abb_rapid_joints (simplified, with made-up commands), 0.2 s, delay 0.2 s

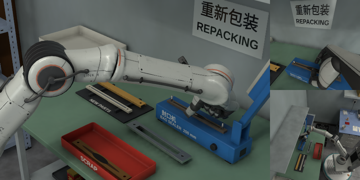R joints 39 37 72 34 65 -57, 731 -285 83, 14 53 -84, 97 -24 1, 15, tips 25 41 155, 25 92 157, 9 62 106, -14 57 94, -30 55 85. Torso joints 337. Base. Camera -336 -787 791, 72 50 -48, 57 -82 0
MoveAbsJ [39.0,36.7,72.3,34.5,65.3,-56.7], v10, fine, tool0;
g_MoveTo 14.8;
Set_thumb [24.7,40.8,154.7];
Set_index [24.7,92.2,156.9];
Set_middle [8.9,61.7,105.7];
Set_ring [-14.2,57.2,94.0];
Set_little [-29.8,55.4,85.0];
Set_torso [336.9];
Set_base [0.0,0.0,0.0];

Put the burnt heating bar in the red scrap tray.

MoveAbsJ [39.1,37.5,74.2,36.6,63.5,-58.8], v60, fine, tool0;
Set_thumb [24.8,40.7,154.7];
Set_index [24.6,92.4,156.9];
Set_middle [8.9,61.6,105.8];
Set_ring [-13.6,57.0,93.8];
Set_little [-29.4,55.4,85.1];
